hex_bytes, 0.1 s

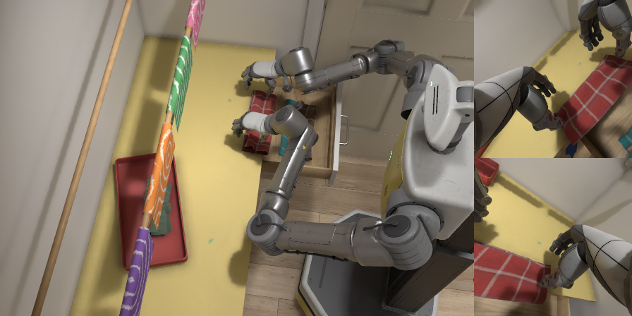R 74 1609 1135, -8 100 3, -93 -9 36, 58, tips 13 14 134, 25 88 135, 6 88 136, -11 89 131. L 51 1607 953, -8 100 4, 89 9 -45, 58, tips 13 -14 134, 25 -88 135, 6 -88 135, -12 -89 132. Base. Camera 2441, 0 88 47, 100 0 0

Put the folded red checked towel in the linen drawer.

8007A77E875D7F88306DD80080080080080080080080080080080080080F85C7FD88D8068326EC800800800800800800800800800800800800800800800
